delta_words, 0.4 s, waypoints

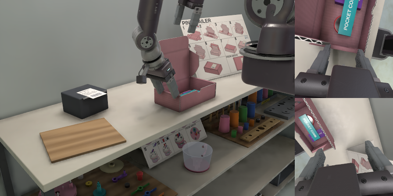R 140 137 1139, -23 97 11, -44 -21 88, 94. L 62 335 934, 34 89 31, 70 -1 -72, 59. Base. Camera 404, -1 36 93, 100 3 0

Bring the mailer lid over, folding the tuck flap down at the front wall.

R left 63 up 3 near 22 tipaway 2 cw 5 open 1 L right 1 down 14 tipleft 1 open 1 B500500500
